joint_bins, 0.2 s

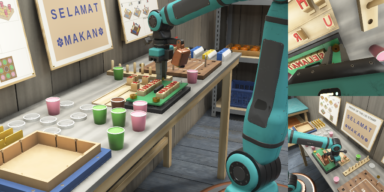R joints 29 -11 123 0 69 165, 460 -223 51, 0 0 -100, -24 -97 0, 23. Camera -34 1165 455, 36 -88 -31, -93 -38 -1

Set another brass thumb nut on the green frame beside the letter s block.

128 128 128 128 128 101 77
